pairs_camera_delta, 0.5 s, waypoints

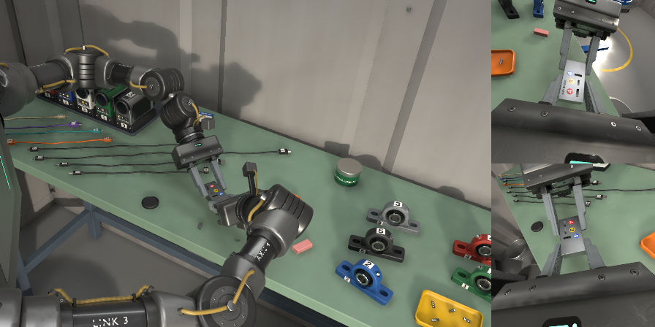R -54 90 1163, -49 -4 87, 84 -29 46, 40. L -77 60 1187, 40 90 -18, -84 29 -46, 40. Camera 1728, 7 -78 -62

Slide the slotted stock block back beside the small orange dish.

R: position x=+0 y=+0 z=-1 rotation rx=+0.3 ry=-0.1 rz=+0.2 grip=+20 | L: position x=+0 y=+0 z=-1 rotation rx=+0.0 ry=+0.1 rz=+0.0 grip=-40
